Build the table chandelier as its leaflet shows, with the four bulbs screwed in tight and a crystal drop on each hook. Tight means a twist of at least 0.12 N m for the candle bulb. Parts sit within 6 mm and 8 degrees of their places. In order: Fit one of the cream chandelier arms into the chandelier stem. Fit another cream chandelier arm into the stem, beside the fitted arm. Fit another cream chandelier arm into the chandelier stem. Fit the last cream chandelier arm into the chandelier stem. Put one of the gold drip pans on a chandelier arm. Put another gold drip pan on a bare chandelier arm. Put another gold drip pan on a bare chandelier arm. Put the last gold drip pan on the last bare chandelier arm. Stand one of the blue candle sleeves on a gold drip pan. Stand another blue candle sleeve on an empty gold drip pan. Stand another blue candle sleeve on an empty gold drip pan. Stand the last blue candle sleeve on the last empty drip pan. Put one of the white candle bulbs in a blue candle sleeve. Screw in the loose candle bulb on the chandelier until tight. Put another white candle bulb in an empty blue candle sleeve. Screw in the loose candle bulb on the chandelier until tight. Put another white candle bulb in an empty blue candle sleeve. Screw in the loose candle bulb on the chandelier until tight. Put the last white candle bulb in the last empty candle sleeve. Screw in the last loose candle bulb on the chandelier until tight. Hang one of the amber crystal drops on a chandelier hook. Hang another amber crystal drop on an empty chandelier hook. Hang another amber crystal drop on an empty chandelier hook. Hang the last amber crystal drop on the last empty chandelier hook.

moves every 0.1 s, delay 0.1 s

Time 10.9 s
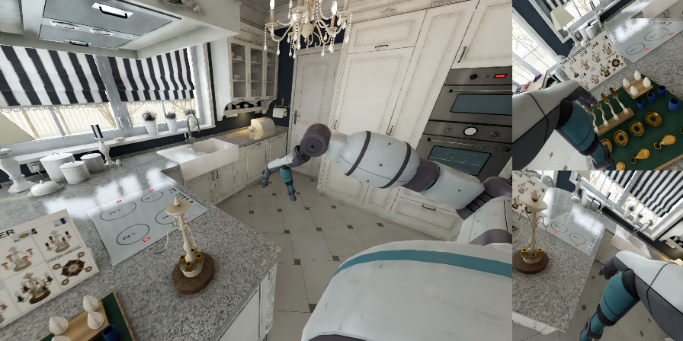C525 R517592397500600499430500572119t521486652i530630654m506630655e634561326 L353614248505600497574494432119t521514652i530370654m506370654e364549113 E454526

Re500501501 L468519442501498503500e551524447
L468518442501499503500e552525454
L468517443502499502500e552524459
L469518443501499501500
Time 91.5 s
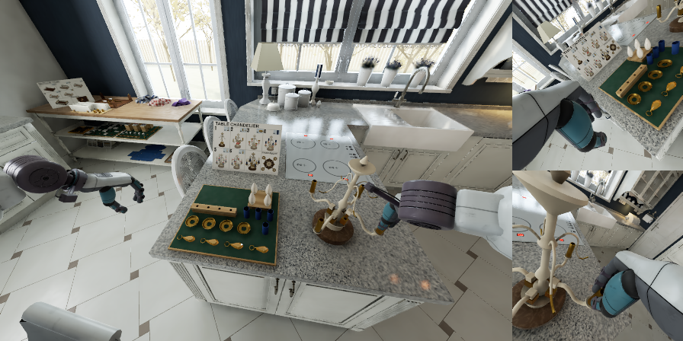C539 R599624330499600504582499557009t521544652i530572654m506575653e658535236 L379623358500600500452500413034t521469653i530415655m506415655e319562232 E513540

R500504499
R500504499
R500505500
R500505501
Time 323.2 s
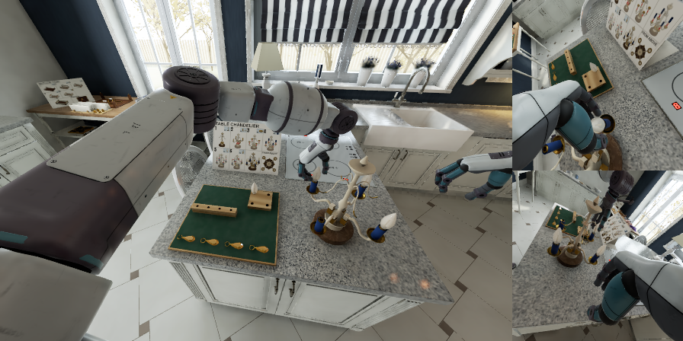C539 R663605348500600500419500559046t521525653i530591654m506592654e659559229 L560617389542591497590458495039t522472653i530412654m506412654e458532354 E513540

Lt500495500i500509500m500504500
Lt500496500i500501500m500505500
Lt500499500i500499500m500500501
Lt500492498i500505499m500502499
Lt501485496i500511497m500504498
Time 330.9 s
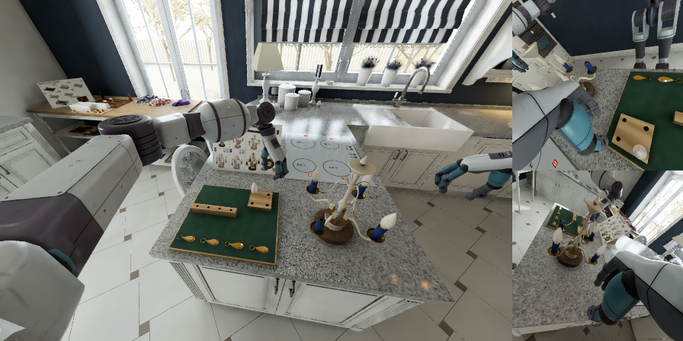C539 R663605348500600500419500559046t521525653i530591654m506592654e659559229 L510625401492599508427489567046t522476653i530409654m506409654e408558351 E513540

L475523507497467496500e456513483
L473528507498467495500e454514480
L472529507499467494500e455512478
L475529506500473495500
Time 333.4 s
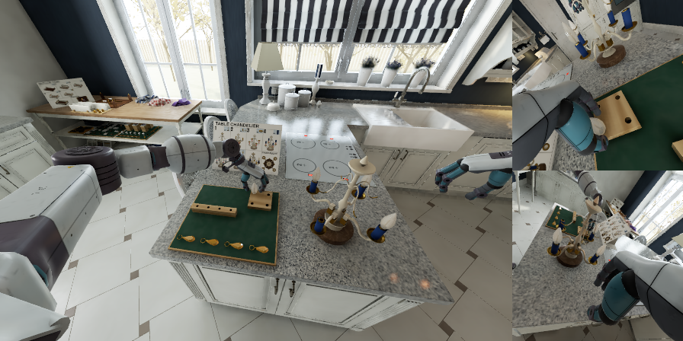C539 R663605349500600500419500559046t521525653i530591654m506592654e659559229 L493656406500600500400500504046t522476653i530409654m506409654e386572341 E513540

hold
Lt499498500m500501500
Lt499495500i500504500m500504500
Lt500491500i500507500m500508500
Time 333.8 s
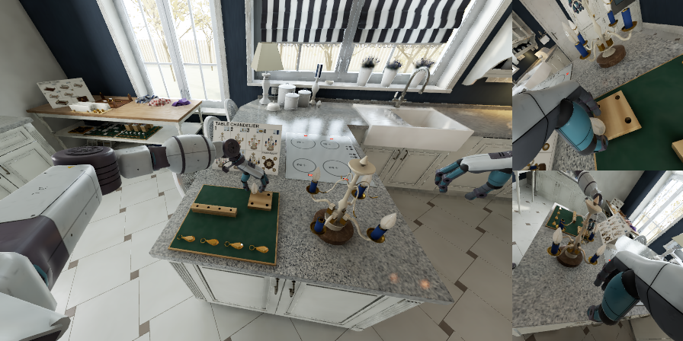C539 R663605348500600500419500559046t521525653i530591654m506592654e658559229 L493656406500600500400500504041t521473653i530411654m506412654e386572341 E513540

Lt500489500i500510500m500510500
Lt500491500i500510500m500506500
Lt500498500i500503500m500504500
Lt500503500i500503500m500499500
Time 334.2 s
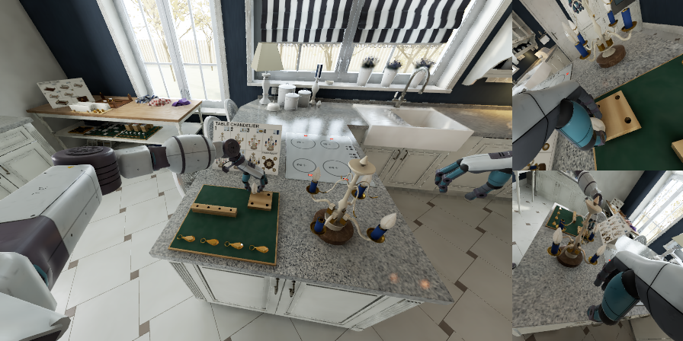C539 R663605349500600500419500559046t521525653i530591654m506592654e659559229 L493656406500600500400500504027t522466653i530419654m506418655e386572341 E513540

Lt500496499m500502500
Lt501485496i500508498m500504498
Lt501484496m500505498
Lt501484496i500509497m500506498
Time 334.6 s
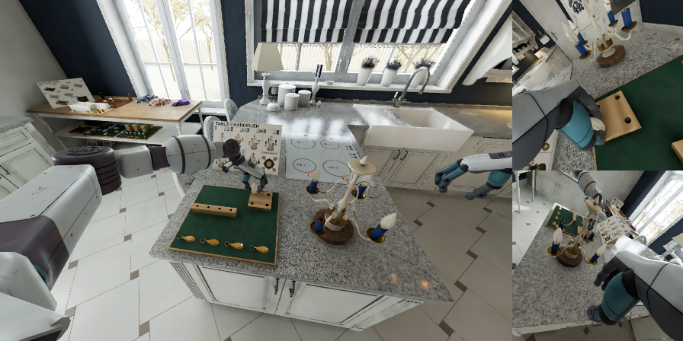C539 R663605348500600500419500559046t521525653i530591654m506592654e659559229 L493656406500600500400500504024t522464653i530421654m505418654e386572341 E513540

L500496500t501484496m501507498
L500490500t502483496i499510497
L500482500
L500479500m500508497
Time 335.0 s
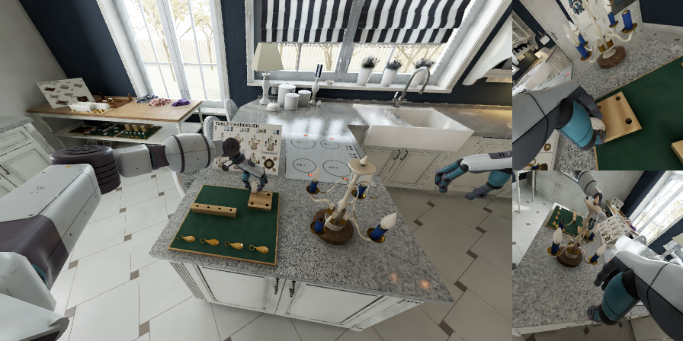C539 R663605348500600500419500559046t521525653i530591654m506592654e658559229 L493653406500600500400500504023t522464653i530421654m506419654e385570341 E513540

L500484500
hold
hold
hold
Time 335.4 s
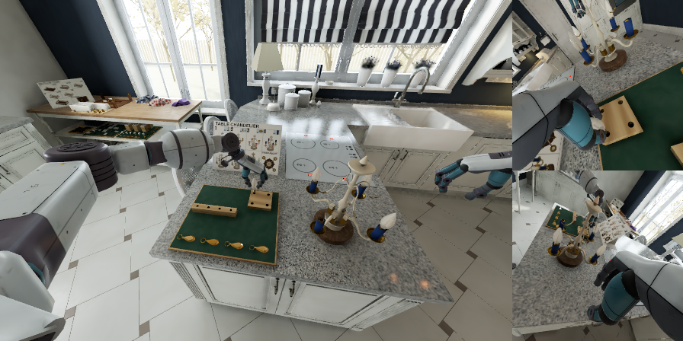C539 R663605348500600500419500559046t521525653i530591654m506592654e659559229 L493649406500600500400500504023t522464653i529421654m505419654e384569341 E513540

hold
L505494495
L511489488e498491501
L519483479500496500500e496486501
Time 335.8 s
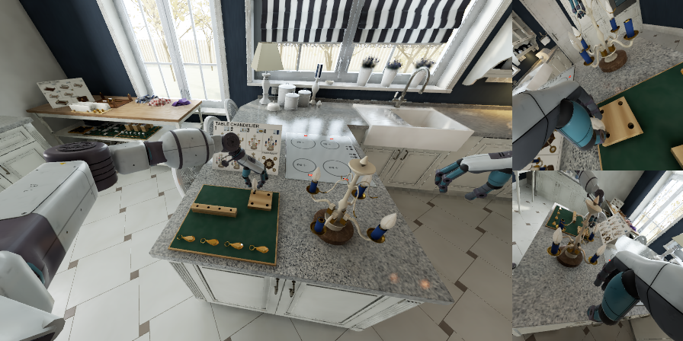C539 R663605348500600500419500559046t521525653i530591654m506592654e659559229 L495647404500600500400500504023t522464653i529421654m505419654e384567341 E513540

L525481472500492500500e494483500
L533477465500487500500t501481495i500511497e495479501
L537474460500484500500t502479493i500513496m501508497e498475502
L537475459500481500500t502476492i500514495m501509497
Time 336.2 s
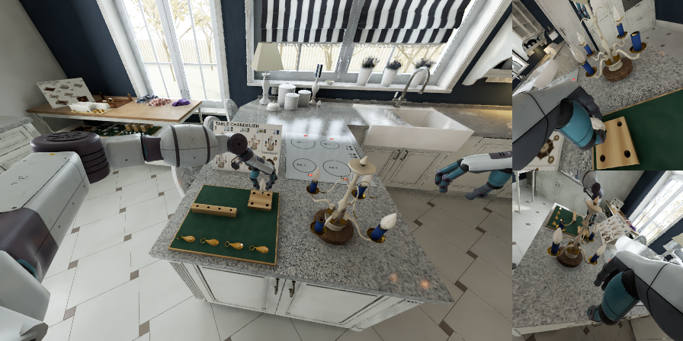C539 R663605348500600500419500559046t521525653i530591654m506592654e659559229 L507638391499600500401499488023t522464653i530422654m506419654e383559341 E513540

L535476461500480500500t502475492i500515495m501510497e503489503
L535478461500479500500e507514502
L536477460500477500500e513522505
L538473460500475499500
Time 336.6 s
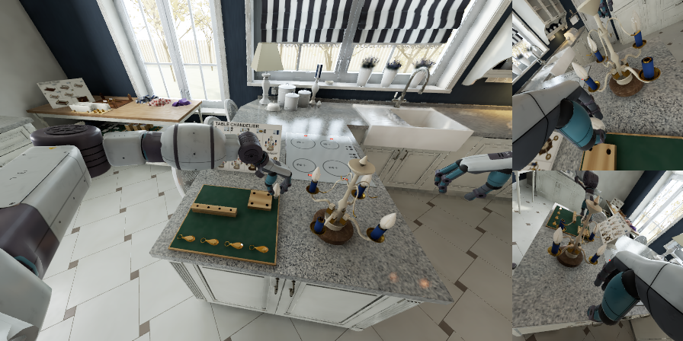C539 R663605349500600500419500559046t521525653i530591654m506592654e659559229 L521629374499600500409499459022t521463653i531422654m506419654e386560343 E513540

L540473458500475499500
L542474456501476500500t502477492i499513495
L542474456501477500500
L539477459500479500500e556496519
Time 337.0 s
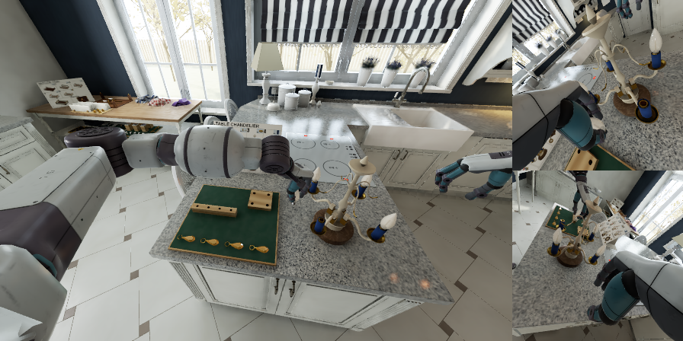C539 R663605348500600500419500559046t521525653i530591654m506592654e659559229 L537618356501600500427500431022t521463653i531422653m506419654e401562349 E513540

L534480463500483501500
L528484469500488501500t503476492i499514496
L522489476500493501500
L514494485500496501500
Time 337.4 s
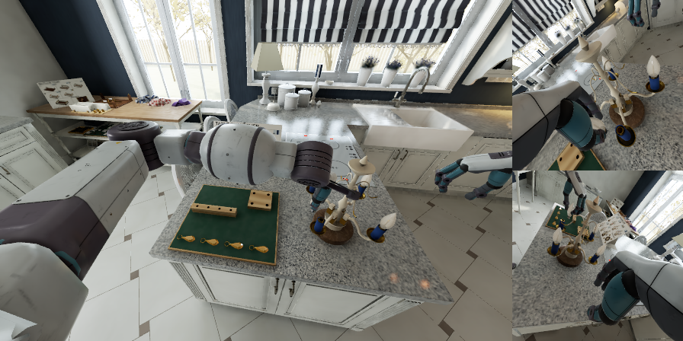C539 R663605348500600500419500559046t521525653i530591654m506592654e658559229 L548611343501600500441500419022t522463653i531422654m506419654e420561354 E513540

L506497493
hold
hold
hold
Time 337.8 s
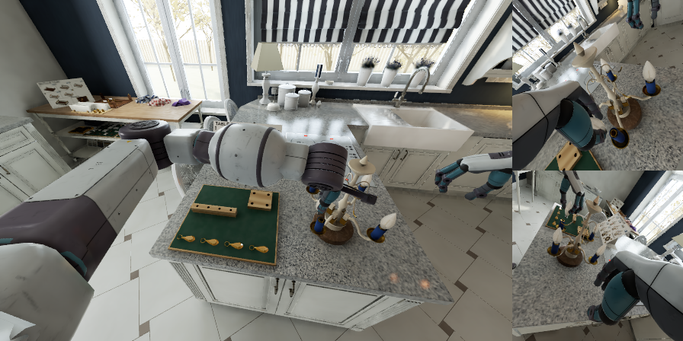C539 R663605348500600500419500559046t521525653i530591654m506592654e659559229 L550610341500600500443500418022t522463653i531422654m506419654e423561354 E513540

hold
Lt503477493i499513496
hold
hold
L503503496
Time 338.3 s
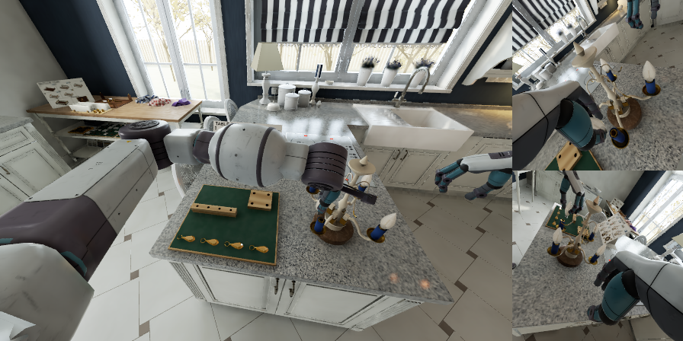C539 R663605348500600500419500559046t521525653i530591654m506592654e658559229 L550611341500600500442500418022t522463653i531422654m506419654e423561354 E513540

L506506491501500500500
L507509490502500500500
L506508492t503478493
L503508496e504502500
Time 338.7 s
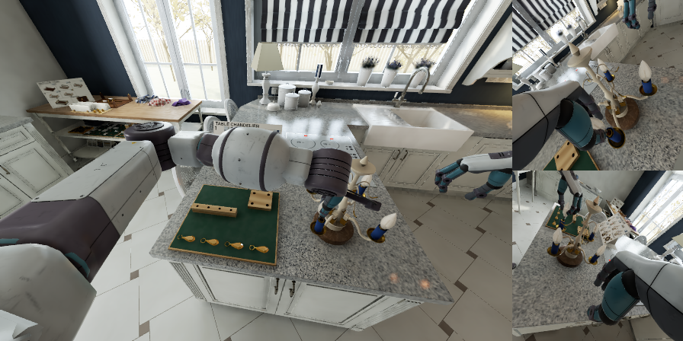C539 R663605348500600500419500559046t521525653i530591654m506592654e658559229 L552613339500600502443501418022t522463653i531422654m506419654e427563354 E513540

L501507498e501502500
L500507500e499503500
L500507500e499504500
hold
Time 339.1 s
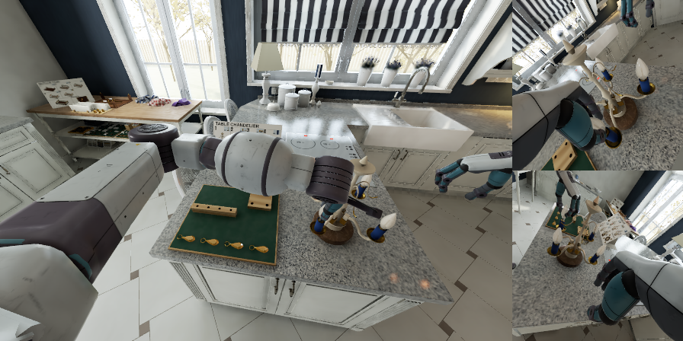C539 R663605348500600500419500559046t521525653i530591654m506592654e659559229 L553616338500600502443502418022t522463653i531422654m506419654e427564354 E513540

hold
L500502500
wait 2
L501503501
L501505501t502478493i499511496
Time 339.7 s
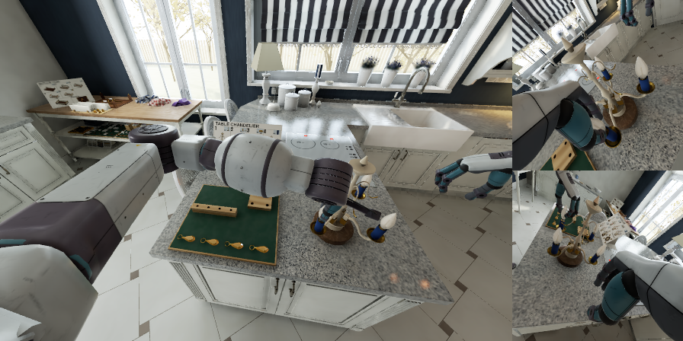C539 R663605349500600500419500559046t521525653i530591654m506592654e659559229 L553616338500600502443502418022t522464653i531423654m506420654e427564354 E513540

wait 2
L501504501500500500500
Lt503475492i499512496
hold
L500504501500510500500
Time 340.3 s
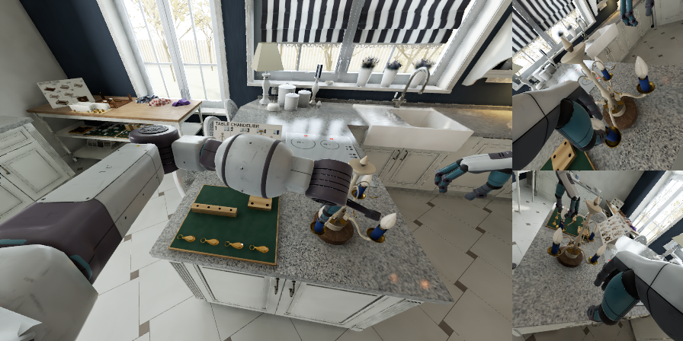C539 R663605349500600500419500559046t521525653i530591654m506592654e659559230 L553617338500600502443502418022t522464653i530423653m506420654e427564354 E513540

L500504501500529500500e471493497
L499504501500543499500e461488495
L498504501499547499500e464485495
L499504502499545499500e474477497
